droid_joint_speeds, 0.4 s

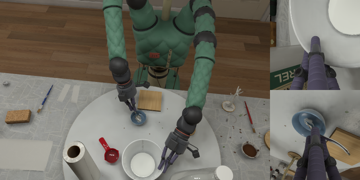R joints 0 22 45 61 -5 39 41, 644 -126 70, 23 28 -93, -60 -71 -36, 8. L joints -4 80 -1 33 14 23 -80, 914 28 77, 70 -37 -61, -70 -54 -48, 11. Torso joints 139. Camera 1191 -59 966, -59 -6 -81, -12 99 1

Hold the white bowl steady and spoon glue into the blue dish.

[-0.01, -0.21, 0.01, 0.09, 0.23, -0.14, 0.03, 0.93, 0.00, 0.01, 0.00, -0.01, 0.00, 0.00, 0.00, 0.93, 0.000]
